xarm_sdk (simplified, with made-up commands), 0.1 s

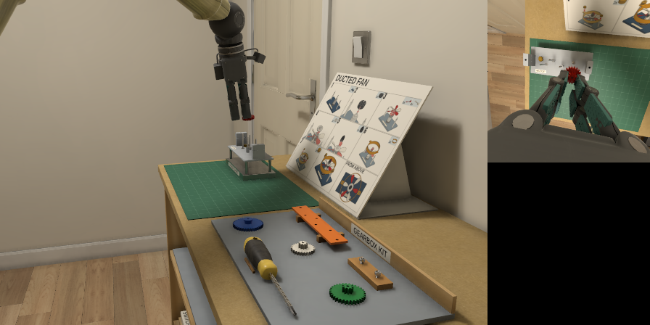R 864 -256 176, 22 -1 -98, -78 -60 -16, 15. Base. Camera -169 -917 360, 82 52 -25, 53 -85 -1
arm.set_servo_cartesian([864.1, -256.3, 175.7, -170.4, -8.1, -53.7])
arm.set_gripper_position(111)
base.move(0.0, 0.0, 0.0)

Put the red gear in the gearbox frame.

arm.set_servo_cartesian([896.0, -226.1, 169.3, -176.3, -3.6, -44.1])
arm.set_gripper_position(68)
base.move(0.1, 0.0, 0.0)
